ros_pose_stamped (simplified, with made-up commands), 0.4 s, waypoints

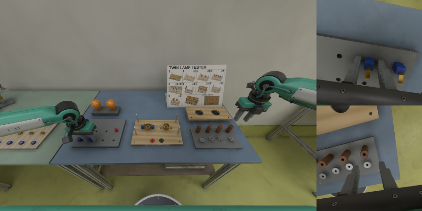R 491 -423 142, -1 0 -100, -6 -100 0, 38. L 438 368 37, 0 0 -100, 0 100 0, 33. Base. Head 0 42. Camera 138 0 553, 74 0 -67, 0 -100 0
right_pose: {position: {x: 0.4911, y: -0.4230, z: 0.1416}, orientation: {x: 1.000, y: -0.030, z: -0.003, w: 0.002}}
right_gripper: {position: 0.0380}
left_pose: {position: {x: 0.4378, y: 0.3682, z: 0.0368}, orientation: {x: 0.001, y: -1.000, z: 0.001, w: 0.001}}
left_gripper: {position: 0.0330}
base: {forward: 0.0000, left: 0.0000, turn_left: 0.000}
head: {pan: 0.001, tilt: 0.735}

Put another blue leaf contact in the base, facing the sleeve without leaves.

right_pose: {position: {x: 0.4911, y: -0.4228, z: 0.1417}, orientation: {x: 1.000, y: -0.030, z: -0.003, w: 0.002}}
left_pose: {position: {x: 0.4376, y: 0.3681, z: 0.0371}, orientation: {x: 0.002, y: -1.000, z: 0.001, w: 0.002}}
left_gripper: {position: 0.0090}
head: {pan: -0.002, tilt: 0.734}
